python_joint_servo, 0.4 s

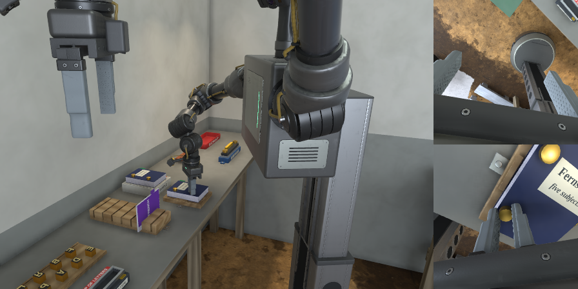R joints 56 60 -94 127 -72 -33 134, 300 -353 64, 0 0 -100, 32 -95 0, 17. L joints -14 143 25 99 -81 50 122, 426 444 573, 0 0 -100, 0 -100 0, 110. Torso joints 901. Base. Camera 307 857 668, -8 -95 -31, -100 8 2
right.servo_j([0.979, 1.054, -1.634, 2.220, -1.256, -0.571, 2.331])
right.gripper.move(0.017)
left.servo_j([-0.251, 2.503, 0.433, 1.724, -1.410, 0.881, 2.136])
left.gripper.move(0.110)
torso.move(0.901)
base.move(0.000, 0.000, 0.000)

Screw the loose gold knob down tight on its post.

right.servo_j([0.975, 1.056, -1.633, 2.218, -1.251, -0.574, 2.343])
right.gripper.move(0.030)
left.servo_j([-0.251, 2.504, 0.434, 1.724, -1.410, 0.881, 2.136])
